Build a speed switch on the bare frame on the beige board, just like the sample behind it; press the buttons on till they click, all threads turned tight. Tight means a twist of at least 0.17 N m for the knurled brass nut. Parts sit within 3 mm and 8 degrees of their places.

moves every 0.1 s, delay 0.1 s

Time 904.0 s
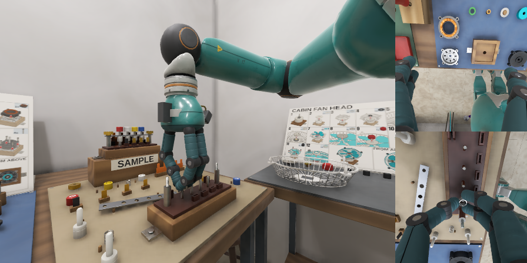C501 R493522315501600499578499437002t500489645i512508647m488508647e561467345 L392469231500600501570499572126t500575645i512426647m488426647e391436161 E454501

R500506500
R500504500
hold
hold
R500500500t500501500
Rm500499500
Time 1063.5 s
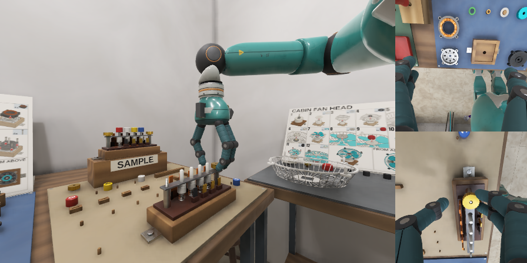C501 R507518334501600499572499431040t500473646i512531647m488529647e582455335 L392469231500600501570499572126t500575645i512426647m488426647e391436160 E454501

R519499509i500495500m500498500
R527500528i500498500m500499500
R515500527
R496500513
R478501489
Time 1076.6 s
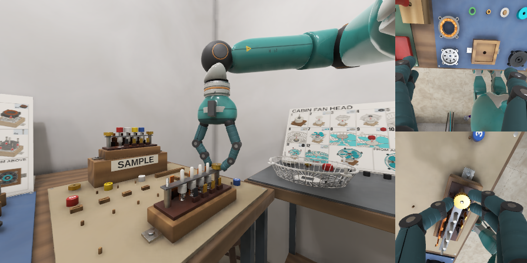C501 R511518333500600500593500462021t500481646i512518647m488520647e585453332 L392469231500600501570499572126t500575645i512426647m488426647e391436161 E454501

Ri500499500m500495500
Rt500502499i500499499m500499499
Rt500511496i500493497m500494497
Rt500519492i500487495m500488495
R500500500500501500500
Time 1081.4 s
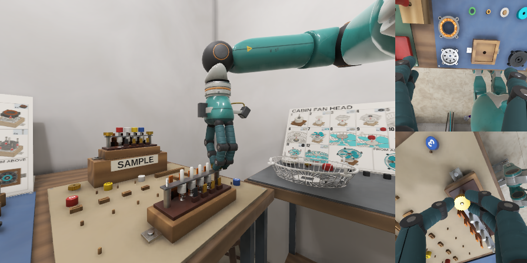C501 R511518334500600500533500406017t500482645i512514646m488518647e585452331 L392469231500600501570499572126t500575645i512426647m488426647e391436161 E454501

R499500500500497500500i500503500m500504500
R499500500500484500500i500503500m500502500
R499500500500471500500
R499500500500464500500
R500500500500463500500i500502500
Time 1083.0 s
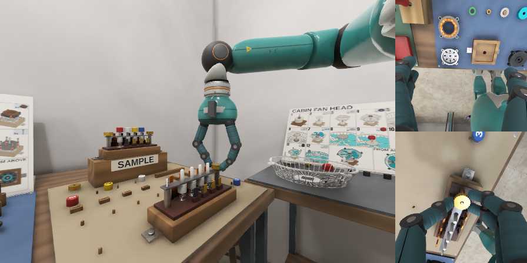C501 R511518334500600500592500462018t500481646i512517647m488517647e585453332 L392469231500600501570499572126t500575645i512426647m488426647e391436161 E454501

hold
Rt500506498i500497499m500495498
Rt500515495i500493496m500489496
R499500500500501500500t500515494i500492496m500489496
R500500500500507500500t500516494i500490496m500488496
R500500500500515500500t500516493i500489495m500487495
R500500500500519500500m500486495
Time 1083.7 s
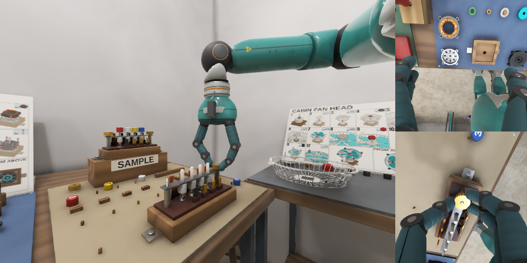C501 R511518334500600500591500458015t500483645i512515646m488515647e585453332 L392469231500600501570499572126t500575645i512426647m488426647e391436160 E454501

R500499500500519500500t500518492i500487495m500485494
R501499500500519500500t500520491i500486494m500484493
R500499500500518500500t500521490i500485494m500482492
R499499499500514500500i500487494m500481492
R499499499500509500500t500521490i500488495
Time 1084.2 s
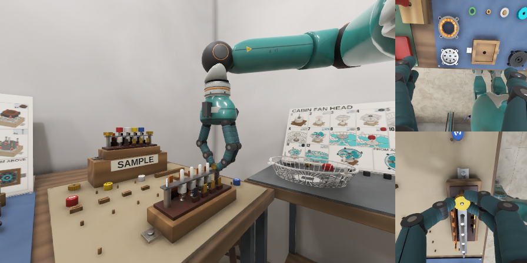C501 R511518334500600500571500430013t500484645i512512645m488516647e585453332 L392469231500600501570499572126t500575645i512426647m488426647e391436160 E454501

R499499499500507500500
R499499499500506500500
R499499499500506501500
R499499499500507501500
R499499499500507500500
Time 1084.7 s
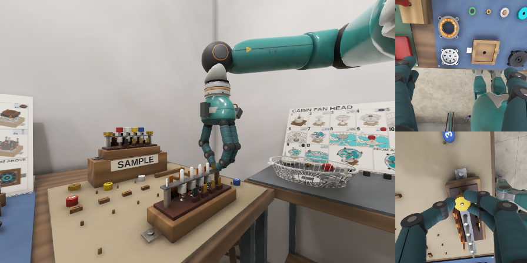C501 R511518334500600500561500421013t500484645i512511645m488516647e585452331 L392469231500600501570499572126t500575645i512426647m488426647e391436160 E454501

R499499499500507500500
R498499499500507500500
R498499498500506500500
R498499498500506501500i500491496m500479491
R498499498500507501500
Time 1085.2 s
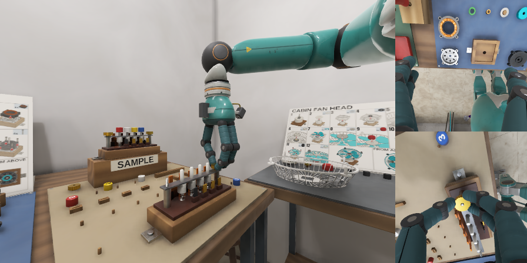C501 R511518334501600500550500414013t500484645i512510645m488517647e585452331 L392469231500600501570499572126t500575645i512426647m488426647e391436160 E454501

R498499498500512500500
R497499499500517500500
R497499499500519501500i500494497m500478490
R497499498500517501500
R496499498500511501500i500496498m500475490
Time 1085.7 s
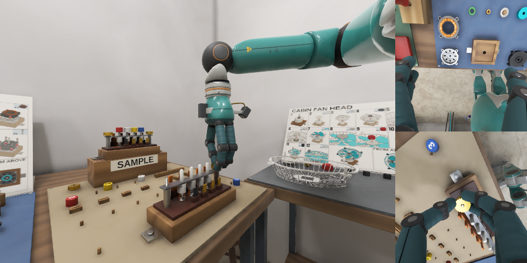C501 R512518334501600500529500404011t500485645i512508644m488518647e585452331 L392469231500600501570499572126t500575645i512426647m488426647e391436160 E454501

R499500500500496500500
Ri500499500
hold
hold
Rm500474489
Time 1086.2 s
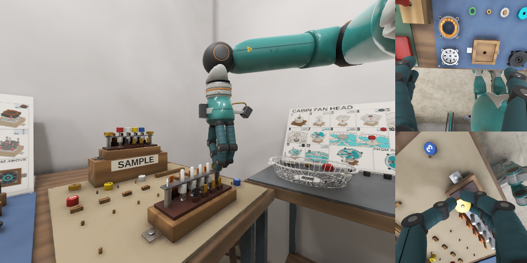C501 R512518334501600500527500404010t500485644i512507644m488518647e586452331 L392469231500600501570499572126t500575645i512426647m488426647e391436161 E454501

R500500500500500500500
hold
hold
hold
R499500499500493500500t500515494i500499500m500480492
R499500499501486500500t500505498m500493498
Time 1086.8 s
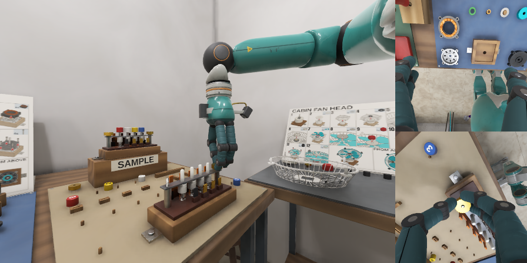C501 R512518334501600500527499404010t500485644i512507644m488519647e586451331 L392469231500600501570499572126t500575645i512426647m488426647e391436161 E454501

R499500499501489500500t500499500i500501500m500501500
R499499499t500498500i500502500m500503500
R499493499t500497500i500504500m500504500
R497485500t500497500i500505500m500505500
R484478502500500501500t500494500i500513501
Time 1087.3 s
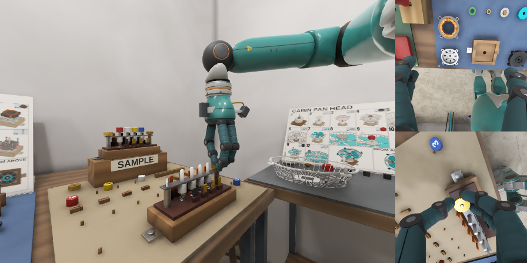C501 R512517334501600501540500408016t500482645i512509644m488521647e585452331 L392469231500600501570499572126t500575645i512426647m488426647e391436160 E454501

R469477504t500495500m500502499
R456484506499499500500i500509501m500500499e446550534
R448493506i500505501e439531527
R445497505e439510518
R445497504e445497511
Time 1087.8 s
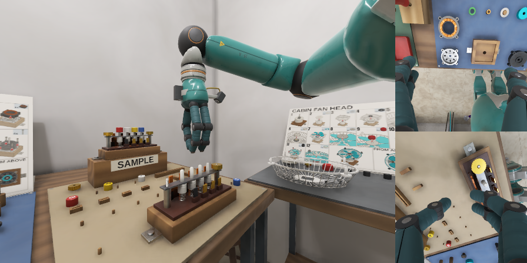C501 R494509336501600499541499409029t500476645i512521646m488523646e566469343 L392470231500600501570499572126t500575645i512426647m488426647e391436160 E454501

R446498505e448495507
R445497506500499501500e450492503
R446499506e450493499
R446497506e449494495
R446498505e451495492
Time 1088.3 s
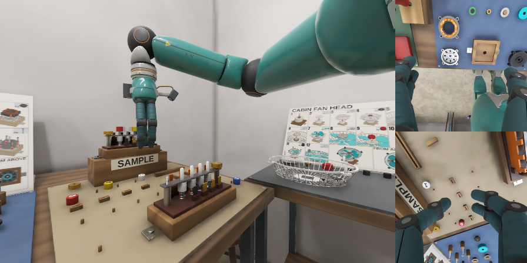C501 R462506340501600499542499409030t500476645i512522646m488523646e531465346 L392469231500600501570499572126t500575645i512426647m488426647e391436160 E454501

R446500505500499501500e450493488
R446498506e450493484
R446499506
R448507505
R451512505
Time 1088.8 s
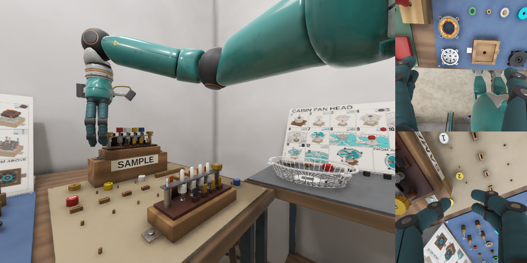C501 R436506343501600499542499409030t500476645i512523646m488523646e508462339 L392469231500600501570499572126t500575645i512426647m488426647e391436161 E454501

R466529503500499501500
R481542502
R493541502
R498528501
R500514500
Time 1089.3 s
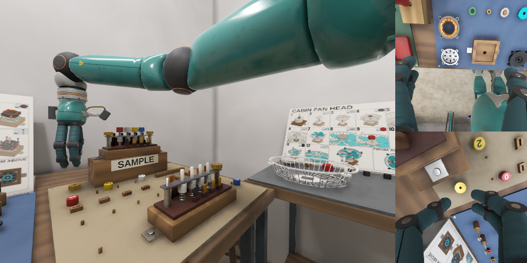C501 R420521345500600500543500410030t500476645i512523646m488523646e493470330 L392469231500600501570499572126t500575645i512426647m488426647e391436161 E454501

hold
hold
hold
R500507501
R500514501
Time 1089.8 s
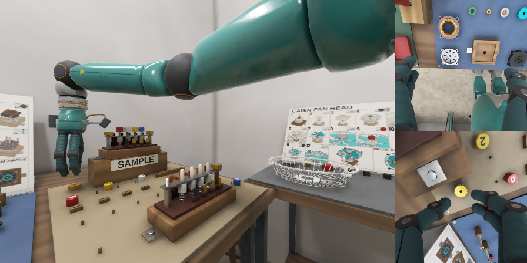C501 R420525345500600500543500410030t500476645i512523646m488523646e493471330 L392469231500600501570499572126t500575645i512426647m488426647e391436161 E454501

R500519501500499500500
R500520501
R500517501
R500512500
hold
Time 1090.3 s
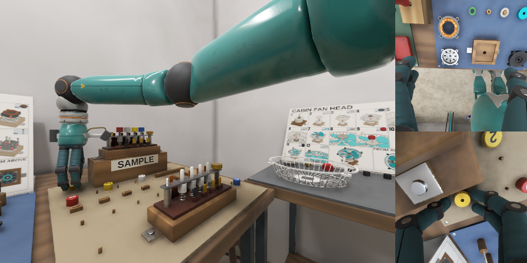C501 R420533345500600500544500410030t500476645i512523646m488523646e493475330 L392469231500600501570499572126t500575645i512426647m488426647e391436161 E454501

R500502500
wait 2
Rt500503500i500497500m500496500
Rt500504500i500496500m500495500
hold
Rt500504500i500496500m500495500
Rt500504500i500496500m500495500
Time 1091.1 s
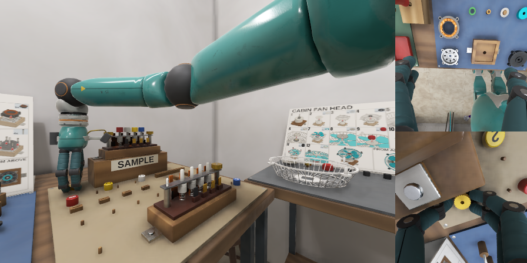C501 R420534345500600500544500410023t500479645i512519646m488519646e493476330 L392469231500600501570499572126t500575645i512426647m488426647e391436161 E454501

hold
Rt500499500i500501500m500499500
Rt500503499i500498499m500497499
Rt500507497i500495498m500495498
Rt500509497i500494498m500494498
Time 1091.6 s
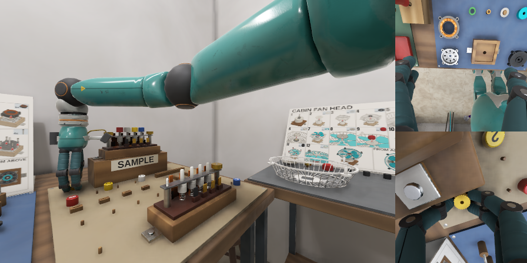C501 R420534345500600500544500410019t500481645i512518646m488516647e493476330 L392469231500600501570499572126t500575645i512426647m488426647e391436161 E454501

R500499500t500506498i500496499m500496498
R500492500t500506498i500495499m500495498
R501483500500499500500m500494498
R505470498500496500500
R512462494500493500500
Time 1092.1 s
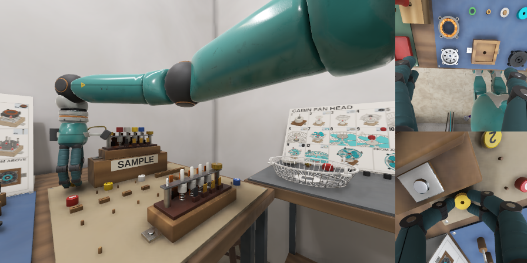C501 R420529345500600500545500411016t500483645i512517646m488516646e494472331 L392469231500600501570499572126t500575645i512426647m488426647e391436161 E454501

R525466486500492500500t500507498i500494498
R538478480500492500500m500494498
R546488477500492500500t500508497m500493498
R548493476500491500500t500509497i500493498
R548495475500491499500m500492498
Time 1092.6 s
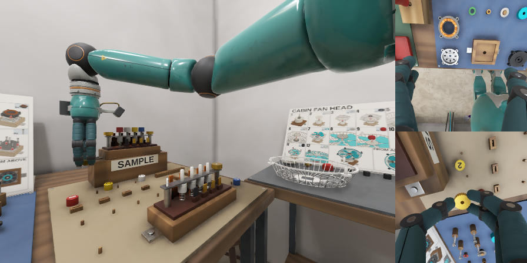C501 R438516336499600501558501419016t500483645i512516646m488516646e514468342 L392469231500600501570499572126t500575645i512426647m488426647e391436161 E454501

R548496474499492499500
R548496474499492499500
R547496475499491499500
R547496475499491499500
R547495475499492500500
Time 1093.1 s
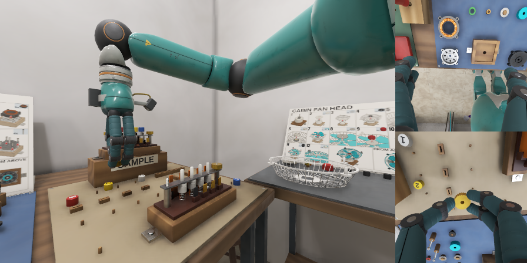C501 R463513322499600501571501429015t500483645i512516646m488515647e535466346 L392469231500600501570499572126t500575645i512426647m488426647e391436161 E454501

R547496475500492500500e537490500
R545497476500492499500e533489498
R534500481499494499500e525491497
R522503488499496499500
R511503494499498499500
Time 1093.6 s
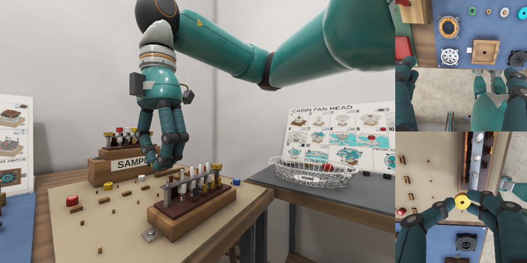C501 R484512311499600501579501438015t500483645i512516646m488515647e550462346 L392469231500600501570499572126t500575645i512426647m488426647e391436161 E454501

hold
hold
hold
hold
hold
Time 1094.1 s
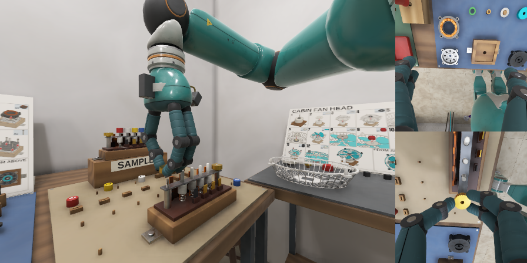C501 R487513309500600500580500440015t500483645i512516646m488515647e552461346 L392470231500600501570499572126t500575645i512426647m488426647e391436160 E454501

R500502499502500499500
R500504499503500499500
R500504499503500499500
R500504500
R500503500
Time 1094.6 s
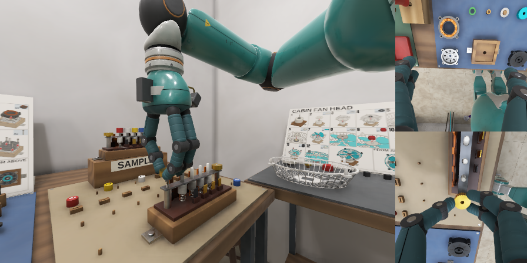C501 R487515309501600504580501440015t500483645i512516646m488515647e550462346 L392470231500600501570499572126t500575645i512426647m488426647e391436160 E454501

R500503500
R500503500
R500504500
R500505500
R500505500
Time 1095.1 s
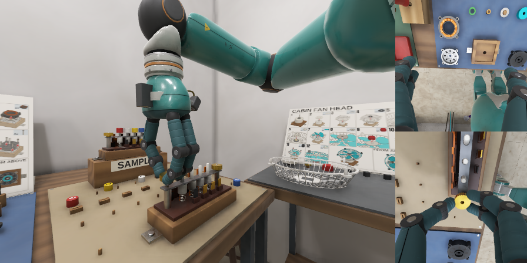C501 R487517309501600504580501440015t500483645i512516646m488515647e549463346 L392470231500600501570499572126t500575645i512426647m488426647e391436160 E454501

R500504500
R500503500
hold
hold
R500500500
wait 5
Rt500505499i500496499m500496499
Rt500501500i500499500m500499500
Rt500499500i500502500m500502500
Rt500497500i500503500m500503500
Rt500496500i500504500m500504500
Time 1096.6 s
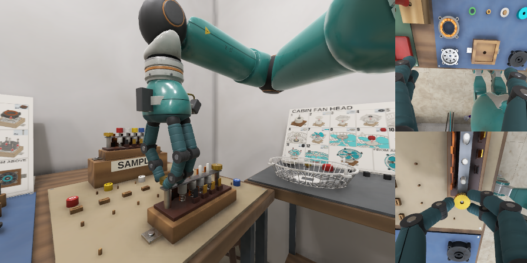C501 R487518309501600504580501440018t500482646i512517646m488516647e549464346 L392470231500600501570499572126t500575645i512426647m488426647e391436160 E454501

Rt500492500i500509500m500510500
Ri500507500m500508500
hold
hold
hold
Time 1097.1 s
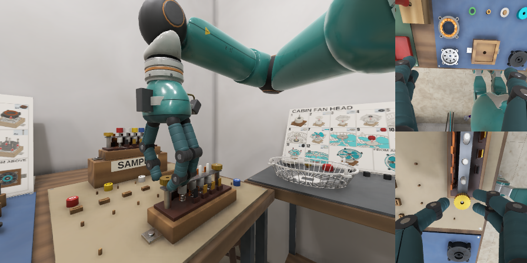C501 R487518309501600504580501440035t500474646i512525646m488525647e550464346 L392470231500600501570499572126t500575645i512426647m488426647e391436160 E454501

R501500502499503501500
R504501505497510502500
R507501507496511501500
R507501507498506500500
R502500508
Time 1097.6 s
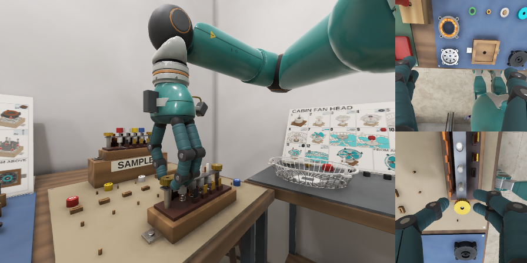C501 R489518311500600500573500431035t500473646i512526646m488526647e554463345 L392470231500600501570499572126t500575645i512426647m488426647e391436160 E454501

R495500510
R484500501
R471501482
R472500474
R487499478m500496499
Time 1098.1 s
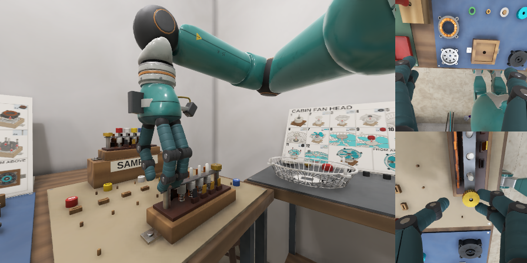C501 R482519308501600500572499431040t500473646i512533647m488528647e548465346 L392470231500600501570499572126t500575645i512426647m488426647e391436160 E454501

R511500496i500494499m500499500
R529500518i500498500
R527500527
R509500521
R486500503e489500502
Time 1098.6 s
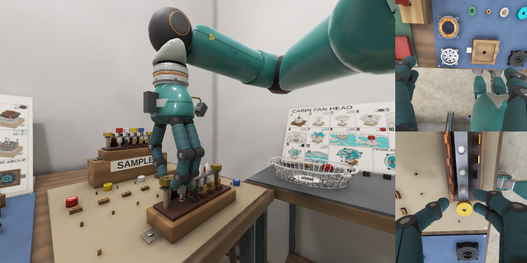C501 R489518313500600500572500431036t500473646i512526647m488527647e555464345 L392469231500600501570499572126t500575645i512426647m488426647e391436160 E454501

R470500482500500500500
R472500474m500495499
R487500478m500496499
R510500496i500493499
R529500517i500498500
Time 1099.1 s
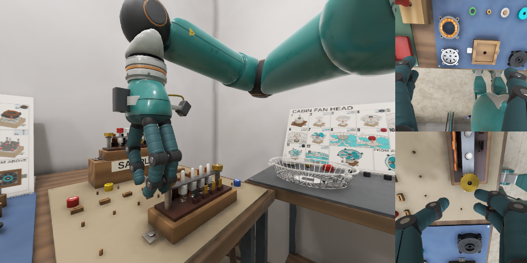C501 R481519305500600500572500431036t500473646i512527647m488526647e543466347 L392470231500600501570499572126t500575645i512426647m488426647e391436160 E454501

R527500526
R509500521i500501500
R486500503
R470500482m500499500
R472500474
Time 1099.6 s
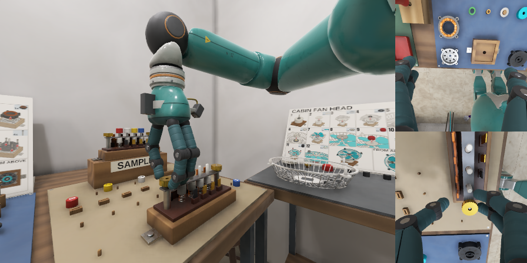C501 R485519312500600500572500431038t500473646i512527647m488531647e553465346 L392470231500600501570499572126t500575645i512426647m488426647e391436160 E454501

R488499478i500494499
R511500495i500493499
R529500517i500498500e541487496
R527500527
R508500521
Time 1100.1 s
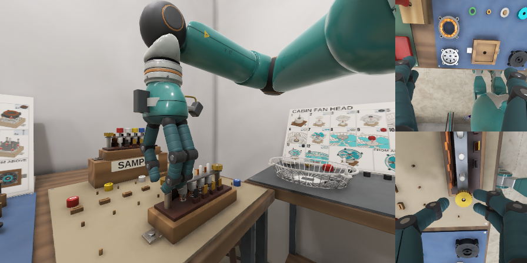C501 R488518310500600500572500431036t500473646i512526647m488526647e550465346 L392470231500600501570499572126t500575645i512426647m488426647e391436160 E454501

R486500503
R470500482
R472500474
R487499478i500494499
R511500496i500493499
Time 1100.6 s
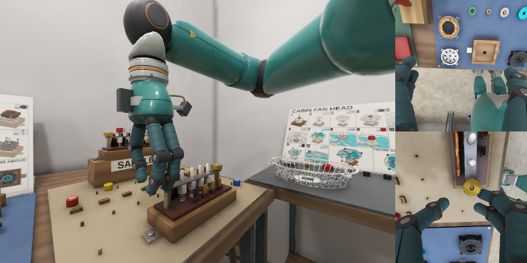C501 R480518306500600500572500431037t500473646i512528647m488526647e542466347 L392470231500600501570499572126t500575645i512426647m488426647e391436160 E454501

R529500517i500498499
R527500526
R509500521
R486500503
R470500482
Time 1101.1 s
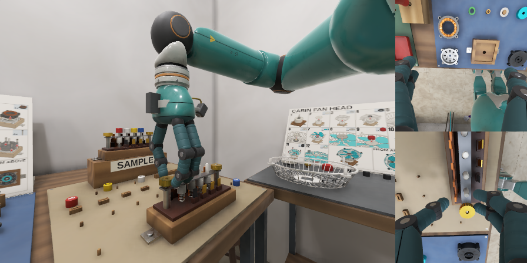C501 R488518314500600500572500431037t500473646i512526646m488529647e556464345 L392470231500600501570499572126t500575645i512426647m488426647e391436160 E454501

R471500474e455508504
R487500478e476500501
R511500496i500494499
R529499517i500498500
R529500523
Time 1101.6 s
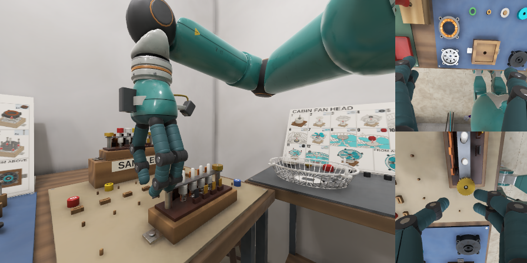C501 R486518309500600500572500431036t500473646i512526646m488526647e550465346 L392470231500600501570499572126t500575645i512426647m488426647e391436160 E454501

R516500513
R503500503
hold
hold
R495500506
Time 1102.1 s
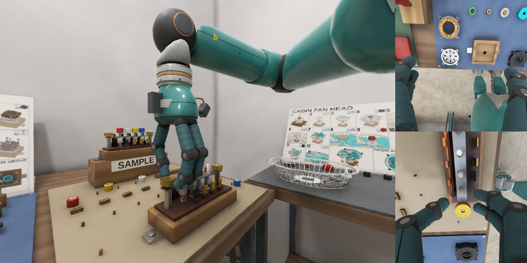C501 R490518312500600500572500431036t500473646i512526646m488526647e557463345 L392470231500600501570499572126t500575645i512426647m488426647e391436160 E454501

R488500507
R476500492
R468500476
R480500475m500493499
R499500486i500492499m500498500
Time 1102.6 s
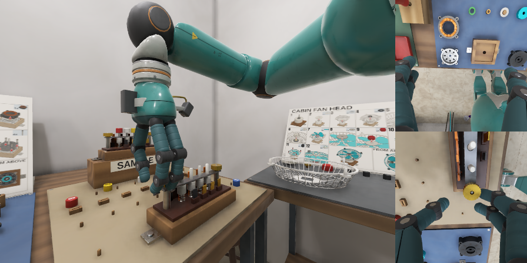C501 R480518306500600500572500431037t500473646i512529647m488526647e542467347 L392470231500600501570499572126t500575645i512426647m488426647e391436160 E454501

R521500507500501500500
R531500524i500499500
R519500525
R498500514
R477500492e473503504
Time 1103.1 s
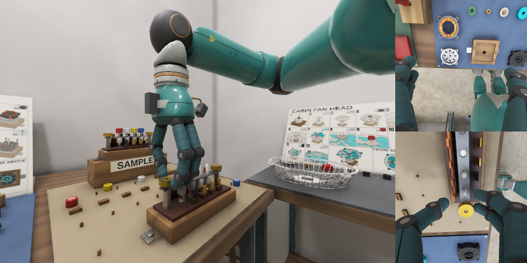C501 R488518313500600500572500430037t500473646i512526647m488529647e554465346 L392470231500600501570499572126t500575645i512426647m488426647e391436160 E454501

R467500476e451507504
R479500475m500493499
R499500485i500491498m500498499
R521500507i500497499
R531500524
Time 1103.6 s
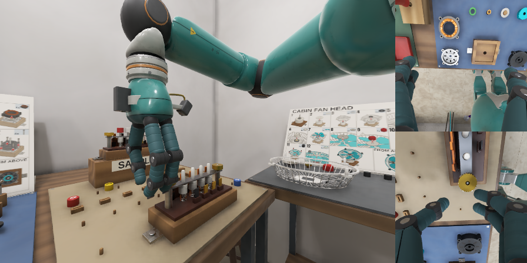C501 R482518306500600500572500431035t500473646i512526646m488525647e543466347 L392470231500600501570499572126t500575645i512426647m488426647e391436161 E454501

R519500525
R498500514
R477500492
R467500476
R479500475m500493499
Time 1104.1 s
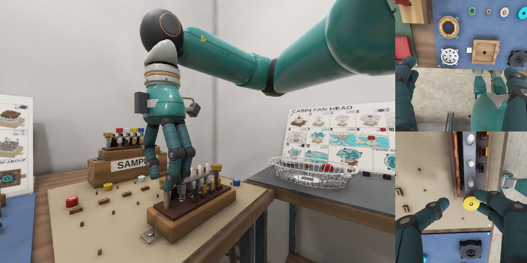C501 R482519309501600500572499431040t500473646i512533647m488528647e545467347 L392470231500600501570499572126t500575645i512426647m488426647e391436160 E454501

R499499485i500492499m500498500
R521500507
R531500525i500499500
R519500525
R498500513e506496499
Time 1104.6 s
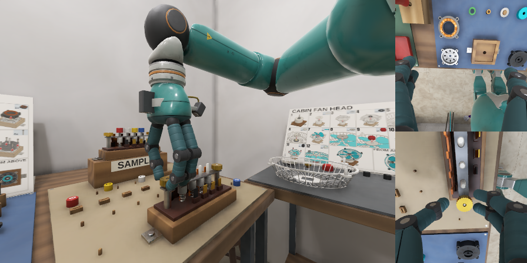C501 R489518313500600500572500430036t500473646i512526646m488526646e555465345 L392469231500600501570499572126t500575645i512426647m488426647e391436160 E454501

R477500492
R467500476
R479500475m500493499
R499500485i500491499m500498500
R521500507i500496500
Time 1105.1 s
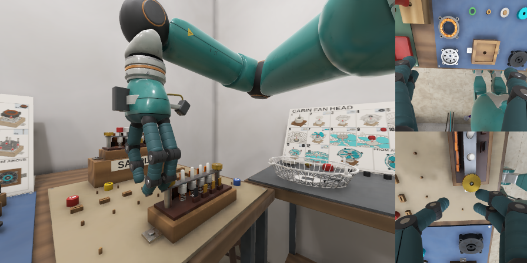C501 R481518305500600500572500430036t500473646i512527647m488526647e543467347 L392470231500600501570499572126t500575645i512426647m488426647e391436161 E454501

R531500525i500499500
R519500525
R498500513
R477500492
R467500476e451508504
